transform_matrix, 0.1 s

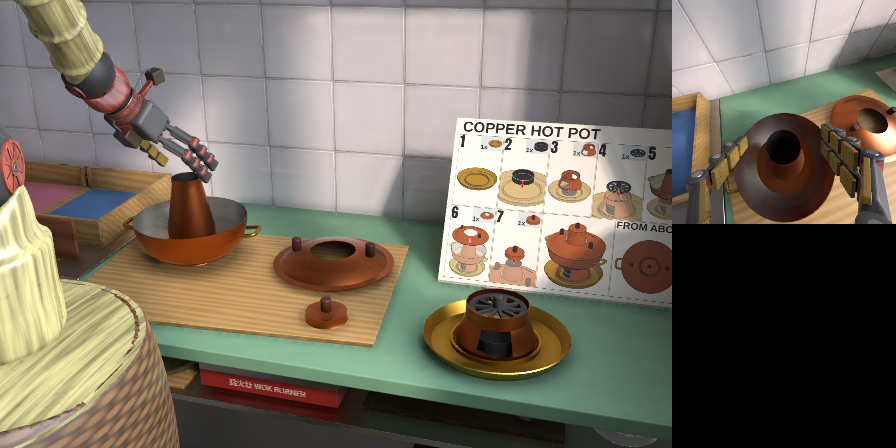R 685 112 973, 63 -20 -75, -30 -95 0, 108. Camera -525 -562 1419, 88 28 -39, 29 -96 -3
matrix: 0.716 -0.298 0.631 0.685 -0.221 -0.954 -0.201 0.112 0.662 0.004 -0.749 0.973; gripper: 0.108

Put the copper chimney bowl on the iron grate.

matrix: 0.714 -0.299 0.632 0.685 -0.222 -0.954 -0.201 0.114 0.664 0.004 -0.748 0.926
